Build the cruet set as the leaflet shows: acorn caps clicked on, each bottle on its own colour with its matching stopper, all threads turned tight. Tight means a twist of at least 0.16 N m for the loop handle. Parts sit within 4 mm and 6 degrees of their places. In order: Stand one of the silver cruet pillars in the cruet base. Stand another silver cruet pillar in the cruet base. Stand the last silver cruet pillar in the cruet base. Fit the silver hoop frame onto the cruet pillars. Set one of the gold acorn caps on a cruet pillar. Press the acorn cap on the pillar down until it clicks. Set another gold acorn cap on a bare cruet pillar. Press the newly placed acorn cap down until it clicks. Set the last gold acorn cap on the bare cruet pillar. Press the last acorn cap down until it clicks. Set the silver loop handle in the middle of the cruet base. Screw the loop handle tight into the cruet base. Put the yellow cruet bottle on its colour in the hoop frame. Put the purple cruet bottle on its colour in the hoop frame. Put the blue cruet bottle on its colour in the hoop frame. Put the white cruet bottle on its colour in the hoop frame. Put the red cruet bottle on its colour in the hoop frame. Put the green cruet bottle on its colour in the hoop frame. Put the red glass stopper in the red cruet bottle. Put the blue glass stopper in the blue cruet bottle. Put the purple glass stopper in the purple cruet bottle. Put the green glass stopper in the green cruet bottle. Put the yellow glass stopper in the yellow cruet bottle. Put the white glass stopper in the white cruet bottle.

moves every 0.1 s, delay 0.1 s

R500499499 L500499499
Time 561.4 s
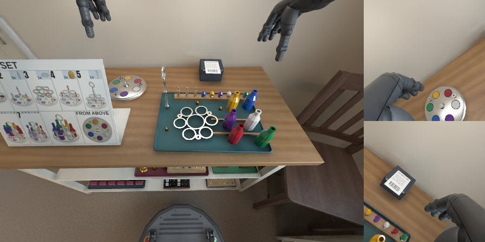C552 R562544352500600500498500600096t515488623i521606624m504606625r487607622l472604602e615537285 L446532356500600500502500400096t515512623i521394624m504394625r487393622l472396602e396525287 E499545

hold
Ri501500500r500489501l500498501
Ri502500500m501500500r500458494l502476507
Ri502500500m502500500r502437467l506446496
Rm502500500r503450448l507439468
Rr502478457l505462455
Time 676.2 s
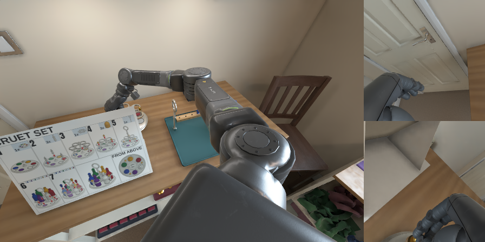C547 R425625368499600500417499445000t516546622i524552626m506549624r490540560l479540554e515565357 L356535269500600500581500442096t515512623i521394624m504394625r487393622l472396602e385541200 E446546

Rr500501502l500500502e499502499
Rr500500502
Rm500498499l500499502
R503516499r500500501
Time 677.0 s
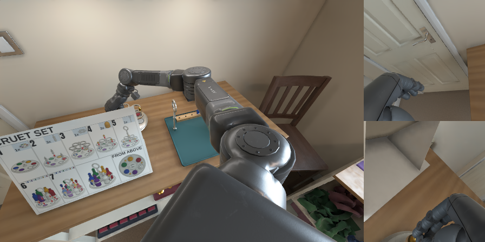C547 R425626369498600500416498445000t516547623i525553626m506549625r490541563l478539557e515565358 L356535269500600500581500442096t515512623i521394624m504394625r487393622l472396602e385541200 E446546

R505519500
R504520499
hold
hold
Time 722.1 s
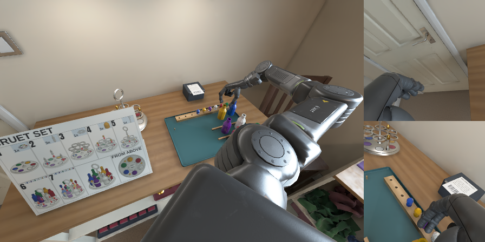C547 R562617395480594472419500559032t515523625i523571625m507571626r490540566l478539559e598558322 L356535269500600500581500442096t515512623i521394624m504394625r487393622l472396602e384542199 E446546

R499499499
hold
R499499499
R498499499
hold
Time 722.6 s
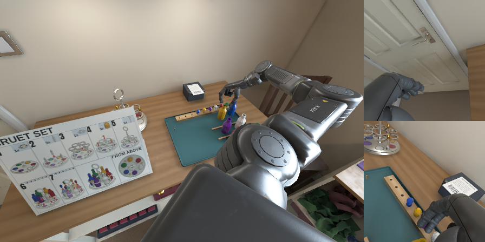C547 R561617395480594472419500558032t515523625i523571625m507571626r490540566l478539559e599558322 L356535269500600500581500442096t515512623i521394624m504394625r487393622l472396602e385542199 E446546

R498499499
hold
hold
R500506503
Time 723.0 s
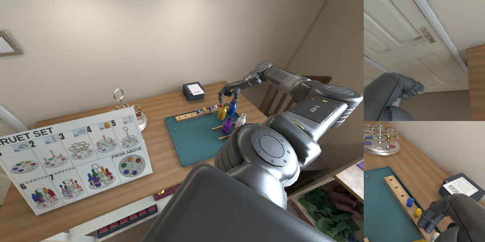C547 R561617395480594472419500559032t515523625i523571625m507571626r490540566l478539559e599558322 L356535269500600500581500442096t515512623i521394624m504394625r487393622l472396602e385542199 E446546

R501513506500499500500
R500517505
R500516501
R499510499
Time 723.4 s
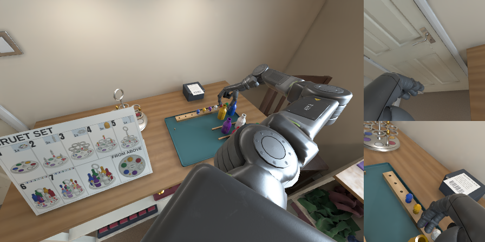C547 R562623397480594472418500558032t515523625i523571625m507571626r490540566l478539559e597559325 L356535269500600500581500442096t515512623i521394624m504394625r487393622l472396602e385542199 E446546

hold
hold
hold
Rt500504500i500498500m500496500
Rt500506500i500496500m500494500
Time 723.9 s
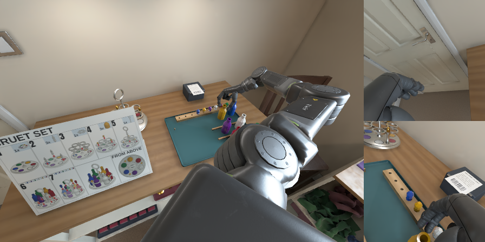C547 R561625397480594472418500558032t515523625i523571625m507571626r490540566l478539559e596560325 L356535269500600500581500442096t515512623i521394624m504394625r487393622l472396602e385542199 E446546

Ri500495500m500494500
Rt500505500i500495500m500494500
Rt500505500i500495500m500494500
Rt500505500i500495500m500494500
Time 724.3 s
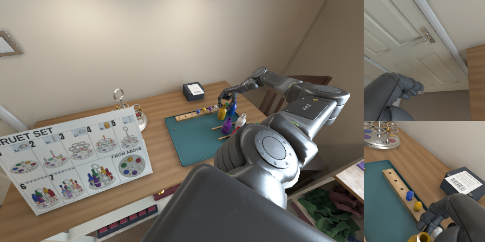C547 R562625397480594472418500558019t515530625i523565625m507563626r490540566l478539559e596560325 L356535269500600500581500442096t515512623i521394624m504394625r487393622l472396602e385542199 E446546

Rt500500499i500495500m500499499
Ri500495500
R500499499i500495500
Ri500495500
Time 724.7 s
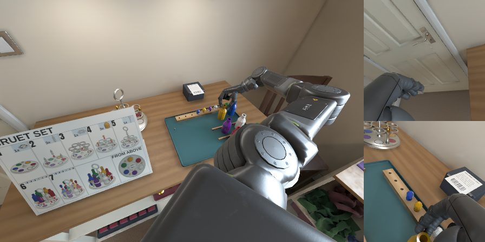C547 R562625397480594472418500558015t515530624i524559625m507562626r490540566l478539559e596560325 L356535269500600500581500442096t515512623i521394624m504394625r487393622l472396602e385542199 E446546

Ri500495500
Rt500502500i500499500m499499500
Rt500507499i499498499m499497499r500501499l501500499
Ri499499499r500500497l501500497
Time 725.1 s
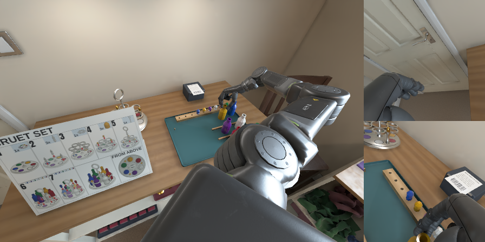C547 R562625397480594472418500558014t515529624i524556626m506561625r490540566l478539559e596560325 L356535269500600500581500442096t515512623i521394624m504394625r487393622l472396602e385542199 E446546

Ri499497499m500497499
R499497499t501507498i499496498m500496499r500500497l500500497
R499492499t501508498i499495498r500500497l500500498
R498478500l501501498
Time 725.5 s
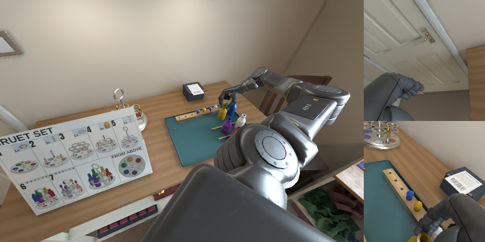C547 R562624397480594472418500558012t515531624i523556625m506560625r490540562l479539556e596560325 L356535269500600500581500442096t515512623i521394624m504394625r487393622l472396602e385542199 E446546

R496463500r500500497l501501498
R485456501l500501498
R471458502500499500500t501509498m500496498r500501498l500500498
R457470504t501510497i499495498m500495497r500501498l500501498
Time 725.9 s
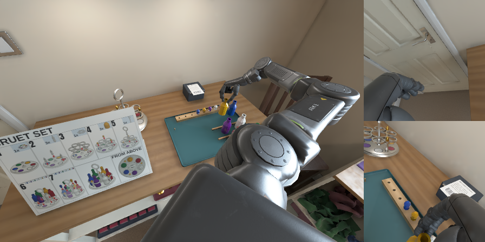C547 R559612397480594472419500558012t515531624i523556625m506560625r490540559l479540553e597557323 L356535269500600500581500442096t515512623i521394624m504394625r487393622l472396602e384542199 E446546

R448483506500499500500t501512497
R445493506500498500500m500495498r500501498
R444496506l500501499
R444497506501498500500t501511497r499501499
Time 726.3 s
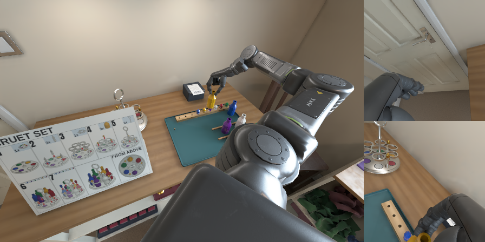C547 R536604400481594472417500556012t515531624i523556625m506560625r490541557l479541551e592554331 L356536269500600500581500442096t515512623i521394624m504394625r487393622l472396602e385542199 E446546

R444497505
R445497505501498500500
R444497505i499494498r500502499
R445497506501498499500
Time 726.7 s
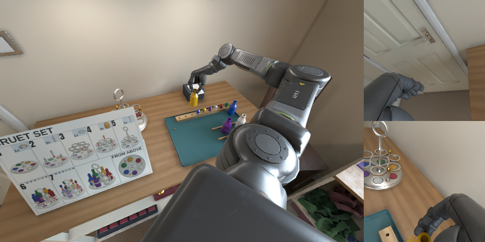C547 R513603403482594472415500553012t515532624i523556625m506561625r490542556l478542551e582552341 L356536269500600500581500442096t515512623i521394624m504394625r487393622l472396602e385542199 E446546

R445497506
R445497505501498500500
R445496505501498500500
R446496505501498500500
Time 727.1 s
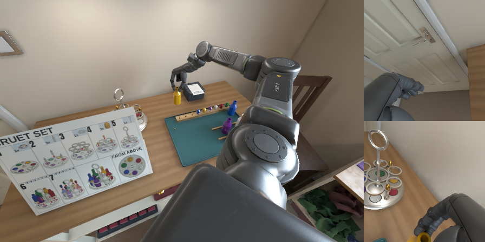C547 R489603405484595472414500551012t515532624i523556625m506561625r490543555l478542551e567552350 L356536269500600500581500442096t515512623i521394624m504394625r487393622l472396602e385542199 E446546

R446497505501498500500
R445497505e456496515
R444496504502499500500e453495513
R445495502502498500500e450497511
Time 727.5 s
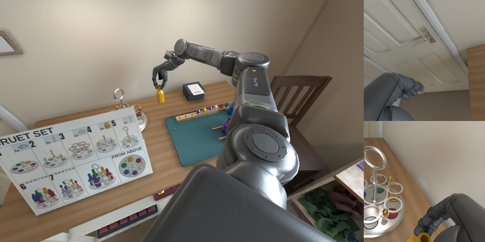C547 R466602408485595472413500549012t515532624i523556625m506561625r490543555l478542551e548550357 L356535269500600500581500442096t515512623i521394624m504394625r487393622l472396602e385541199 E446546

R446497499e451499507
R446497495501499500500
R446497491501499500500
R447496486501498500500
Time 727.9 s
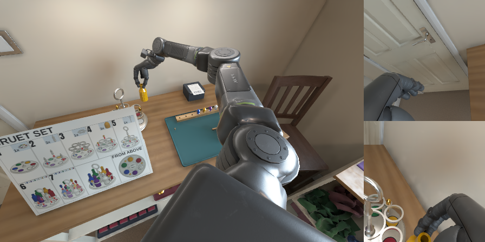C547 R443601407486595473411500546012t515532624i523556625m506561625r490543555l478542551e527550359 L356535269500600500581500442096t515512623i521394624m504394625r487393622l472396602e385541199 E446546

R450498483
R457500483
R468502486501500500500
R483501491
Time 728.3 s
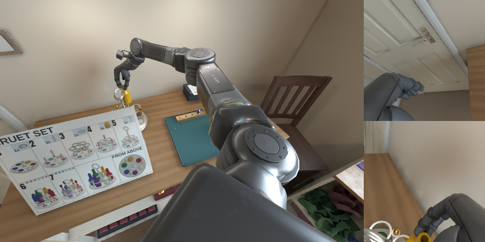C547 R423602401487595473411500545012t515532624i523556625m506561625r490543555l478542551e512551357 L356535269500600500581500442096t515512623i521394624m504394625r487393622l472396602e386541199 E446546

hold
R501498499
hold
R500500499
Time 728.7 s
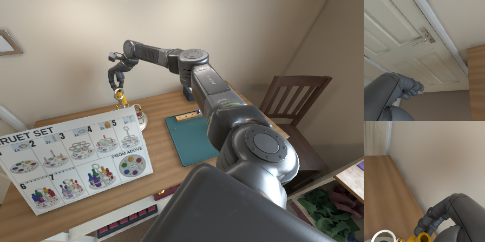C547 R420602400487596473411500545012t515532624i523556625m506561625r490543555l478542551e511551357 L356535269500600500581500442096t515512623i521394624m504394625r487393622l472396602e386541199 E446546

R500507500e495502499
R500515501e494506498
R500517501e494509498
R500517499e495510498
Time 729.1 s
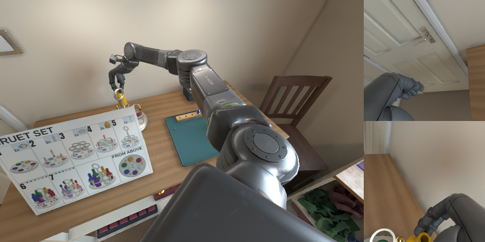C547 R420607401487596473411500545012t515532624i523556625m506561625r490543555l478542551e509554356 L356535269500600500581500442096t515512623i521394624m504394625r487393622l472396602e386541199 E446546

R501518498
R501520498
R501522498
R500520498
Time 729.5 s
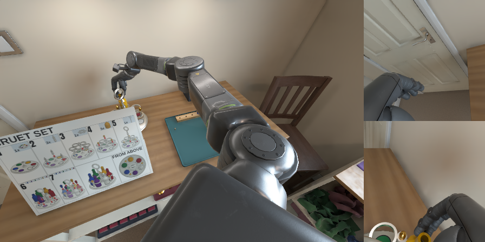C547 R420616401487596473411500545012t515532624i523556625m506561625r490543555l478542551e508559356 L356536269500600500581500442096t515512623i521394624m504394625r487393622l472396602e385541199 E446546

R500515498
R500509498
hold
hold
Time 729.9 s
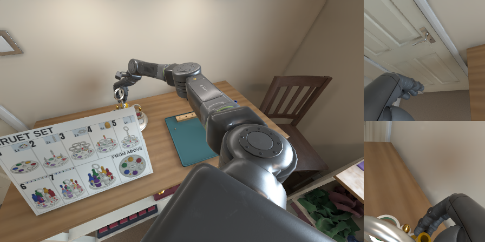C547 R420622400487595473411500545012t515532624i523556625m506561625r490543555l478542551e507562355 L356536269500600500581500442096t515512623i521394624m504394625r487393622l472396602e386541199 E446546

hold
R501499499t502511497i499495499m500494498
Rt501508498i499496499m500495498
R501499498500499500500t500503499i500499499m500498499
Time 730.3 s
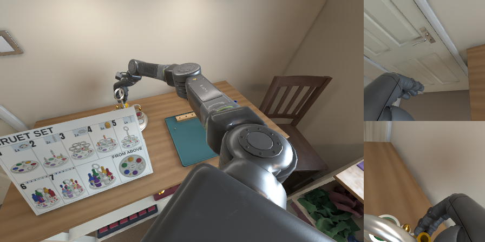C547 R420622401487596474411500545012t515532624i524556625m506560625r490543555l478542551e507562355 L356535269500600500581500442096t515512623i521394624m504394625r487393622l472396602e386541199 E446546

R501499498500498500500t499500500i500500499m500501500
R500499499500498500500t500499500i500501500m500502500
R500498499500498500500t500498500i500502500m500502500
R501497498t500498500i500503500m500503500
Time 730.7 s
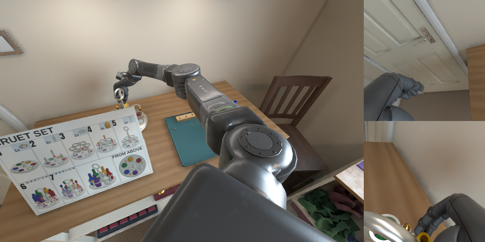C547 R420622401487595473410500543015t515530624i524557625m507562625r490543555l478542551e506562354 L356536269500600500581500442096t515512623i521394624m504394625r487393622l472396602e386541199 E446546

R501493498t500495500i500507500m500505500r500499501l500499501
R504480498t500493500i500512500m500508500r500499502
R510467497t500495500r500498506l501498505
R526466494502498500500r500499504l500499504e537477511
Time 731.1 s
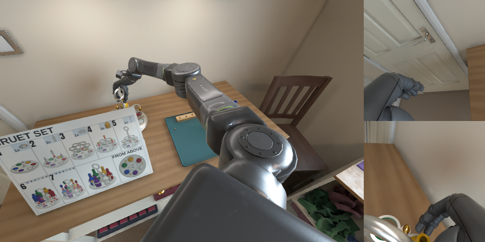C547 R421617400487595473409500542029t515524624i524567625m507569625r490542557l478541552e510558356 L356536269500600500581500442096t515512623i521394624m504394625r487393622l472396602e386541199 E446546

R541476490503495500500r500499506l501499506e551479510
R551488487503493500500r500499505e558489506
R553496486504492500500l501499503
R554500487505491500500
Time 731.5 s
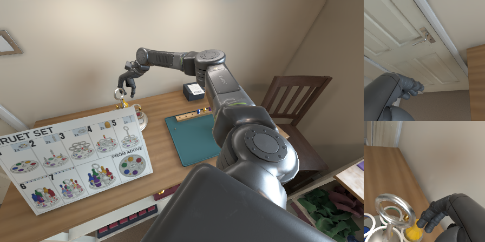C547 R438608397489597477406498535033t515522624i524570625m507571625r490540564l479539558e534552359 L356535269500600500581500442096t515512623i521394624m504394625r487393622l472396602e385541199 E446546

R553500487505491500500r500500501l500500501
R553501487505490500500
R553501486505489500500
R554501486506489499500
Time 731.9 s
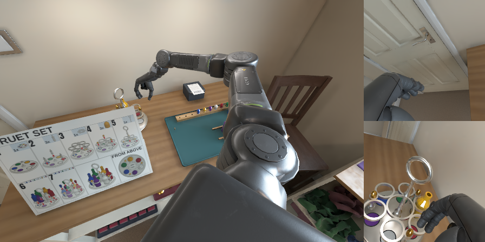C547 R460609392491598483403495522033t515522624i524570625m507571625r490540566l479539559e556553355 L356535269500600500581500442096t515512623i521394624m504394625r487393622l472396602e385541199 E446546

R554501486506489499500
R554501486506489500500
R553501486506488500500
R553501487506488500500
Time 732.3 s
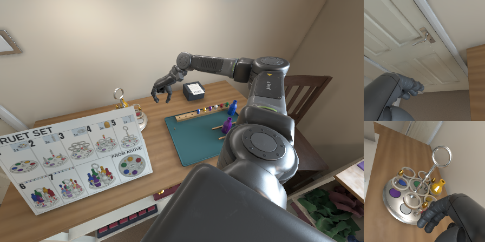C547 R480610388494599491400494508033t515522624i524570625m507571625r490540566l479539560e570553349 L356535269500600500581500442096t515512623i521394624m504394625r487393622l472396602e385541199 E446546

R553501487506489500500
R554501487506489500500e534501472 Le501500500
R554502486506488499500e532504471
R553501486506489499500
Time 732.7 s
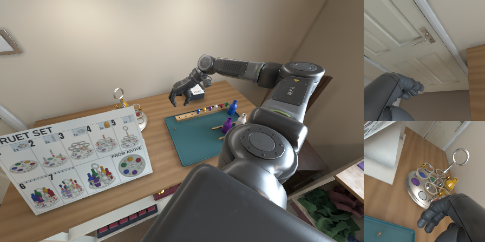C547 R506611382494600500401494488033t515522624i524570625m507571625r490540566l479539560e589552334 L356535269500600500581500442096t515512623i521394624m504394625r487393622l472396602e385541199 E446546

R553501487506489499500
R554502487506489500500
R553501487505490500500
R553501487505491499500
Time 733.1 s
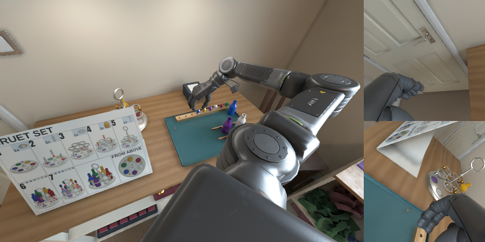C547 R526612378494600508403496474033t515522624i524570625m507571625r490540566l479539560e597553324 L356535269500600500581500442096t515512623i521394624m504394625r487393622l472396602e385541199 E446546

R553502488505491499500
R552502488504492500500
R550503488503493500500
R542506490502496499500
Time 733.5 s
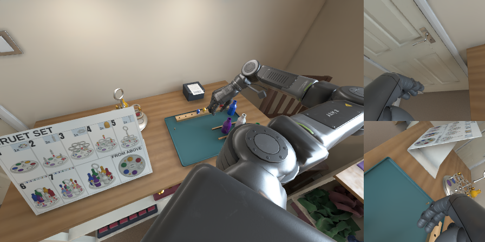C547 R551614373492599515408498461033t515522624i524570625m507571625r490540566l479539560e606554308 L356535269500600500581500442096t515512623i521394624m504394625r487393622l472396602e385541199 E446546

R531509493501498499500
R517506496
hold
hold
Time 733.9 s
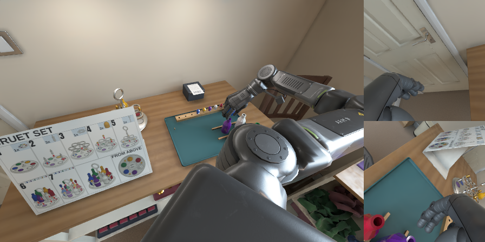C547 R563617371492598516409499458033t515522624i524570625m507571625r490540566l479539560e607555305 L356535269500600500581500442096t515512623i521394624m504394625r487393622l472396602e384541199 E446546

hold
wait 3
R499499500
hold
hold
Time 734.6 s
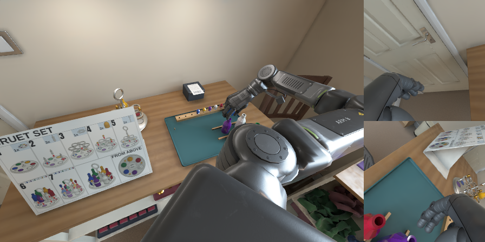C547 R563616371492598516409500458033t515522624i524570625m507571625r490540566l479539560e607555305 L356535269500600500581500442096t515512623i521394624m504394625r487393622l472396602e385541199 E446546

R499507500501499500500
R499515499e499509502
R499518499
R499516500
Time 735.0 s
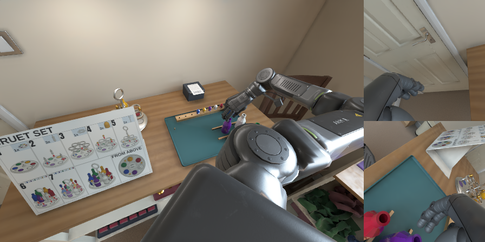C547 R563622371492598516410500457033t515522624i524570625m507571625r490540566l479539560e607557305 L356535269500600500581500442096t515512623i521394624m504394625r487393622l472396602e385541199 E446546

R499509500
hold
hold
hold
R500499499t500503500i500498500m500497500
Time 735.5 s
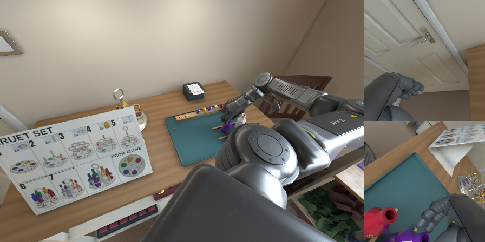C547 R563625371492598517410500457033t515522624i524570625m507571625r490540566l479539560e607558306 L356535269500600500581500442096t515512623i521394624m504394625r487393622l472396602e385541199 E446546

Rt500505500i500496500m500495500
Rt500505500i500496500
Rt500505500i500496500m500495500
Rt500504500i500496500m500495500
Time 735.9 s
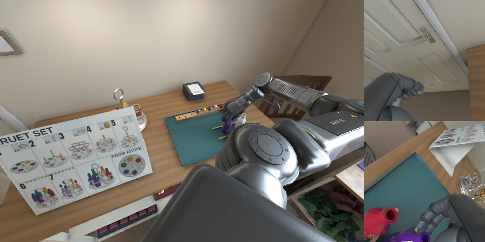C547 R563625371492598517410500457023t515528624i524566625m507566625r490540566l479539560e607558306 L356535269500600500581500442096t515512623i521394624m504394625r487393622l472396602e385541199 E446546

Rt500504500i500496500m500495500
Rt500504500i500495500m500495500
Rt499500500i500495500m500495500
Ri500495500m499500500
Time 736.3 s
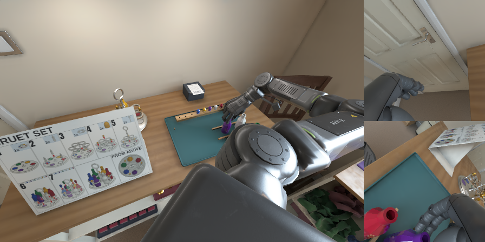C547 R563625371492598517410500457016t515530625i524561625m507561626r490540566l479539560e607558306 L356535269500600500581500442096t515512623i521394624m504394625r487393622l472396602e385541199 E446546

Ri500495500m500501499
Rt500503499i500498500m500498499
Rt501508498i499499499m500495499
Rt501511497i499497498m500494498r500500497l500500497
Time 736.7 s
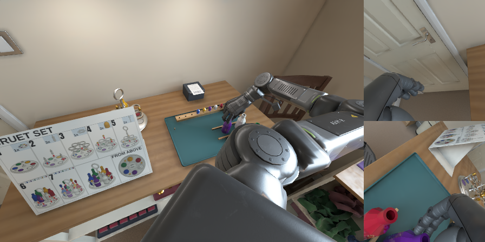C547 R563625371492598517410500457014t515530625i524558626m507560625r490540566l479539560e607558306 L356535269500600500581500442096t515512623i521394624m504394625r487393622l472396602e385541199 E446546

Rl501500497
Rr500500497
R499497500r500500497l501501498
R497493500l501500498
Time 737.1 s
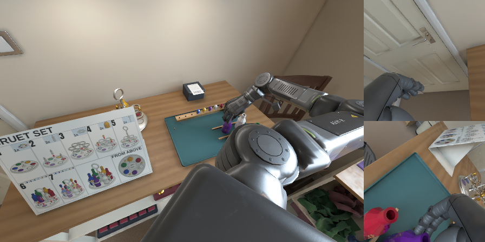C547 R563624371492598517410500457013t515531624i524558625m507560625r490540562l479540556e607558305 L356535269500600500581500442096t515512623i521394624m504394625r487393622l472396602e385541199 E446546

R486485500r500500497l500500498
R473479499500499500500t501510498i499496499m499494498r500500497l500500498
R459481499500497500500l500500498
R450486500500496499500t501511497r500501498l500501498
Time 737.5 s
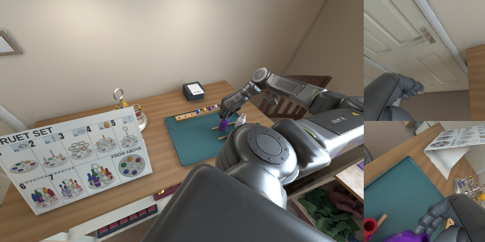C547 R553618371492598516410500456013t515531625i524558625m506560625r490540559l479540553e606556308 L356535269500600500581500442096t515512623i521394624m504394625r487393622l472396602e384541199 E446546

R446490501499495499500t501512496i499495498m500493497r500501498l500501498
R445491500499494500500
R445491500500494501500r499501499l500501499
R445491500500494500500t501512497
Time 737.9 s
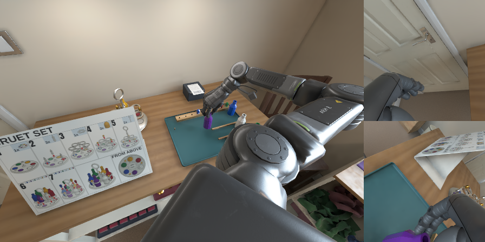C547 R530614371491599515414500449013t515531624i524558625m507560625r490541557l478541552e600554320 L356535269500600500581500442096t515512623i521394624m504394625r487393622l472396602e385541199 E446546

R445490499500494500500
R445490499500494500500m499493497r500502499
R445491500500494500500
R446491500500494500500
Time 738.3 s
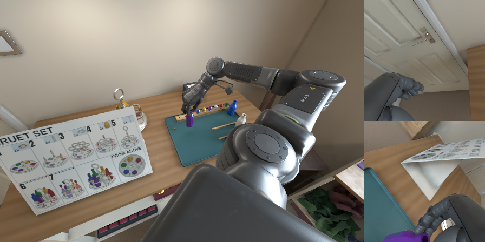C547 R507611371491599513419500441013t515531624i524558625m506560625r490543556l478542551e588553335 L356535269500600500581500442096t515512623i521394624m504394625r487393622l472396602e385541199 E446546

R447491500500493500500
R446490499500493501500
R445490499500493501500
R446490500500494500500
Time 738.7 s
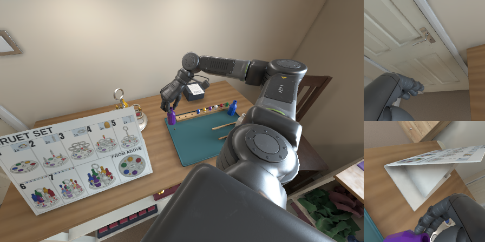C547 R484608371489599512426500433013t515531624i524558625m506560625r490543556l478542551e572552348 L356535269500600500581500442096t515512623i521394624m504394625r487393622l472396602e385541199 E446546

R446491499500494500500
R447491499500494500500e452493520
R447490499500495500500
R447489500501495500500
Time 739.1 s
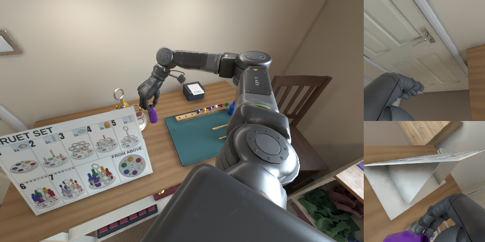C547 R461604371489599510432500427013t515531624i524558625m506560625r490543556l478542551e551550357 L356535269500600500581500442096t515512623i521394624m504394625r487393622l472396602e385541199 E446546

R447491499500495500500
R448491499500496501500
R455495498500497501500
R465498498e462498500
